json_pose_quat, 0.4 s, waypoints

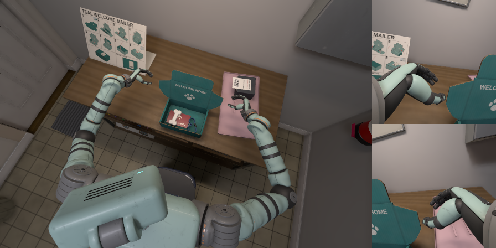R 579 -227 1010, 24 78 -57, 96 -30 -1, 32, tips 12 17 104, 18 62 105, 4 62 106. L 596 213 1011, 18 -80 -58, -98 -22 1, 32, tips 13 -17 105, 18 -61 105, 4 -61 105. Base. Camera 140 -92 1797, 31 7 -95, 26 -97 1
{"right": {"position": [0.579, -0.227, 1.010], "rotation": [0.276, -0.715, -0.526, -0.370], "gripper": 0.032, "thumb": [0.012, 0.017, 0.104], "index": [0.018, 0.062, 0.105], "middle": [0.004, 0.062, 0.106]}, "left": {"position": [0.596, 0.213, 1.011], "rotation": [0.288, 0.696, -0.553, 0.356], "gripper": 0.032, "thumb": [0.013, -0.017, 0.105], "index": [0.018, -0.061, 0.105], "middle": [0.004, -0.061, 0.105]}, "base": [0.000, 0.000, 0.000]}

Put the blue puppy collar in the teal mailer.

{"right": {"middle": [0.004, 0.062, 0.105]}, "left": {"position": [0.558, 0.193, 0.997], "rotation": [0.254, 0.614, -0.663, 0.346], "gripper": 0.027, "thumb": [0.013, -0.020, 0.104], "index": [0.018, -0.059, 0.105], "middle": [0.004, -0.059, 0.105]}}
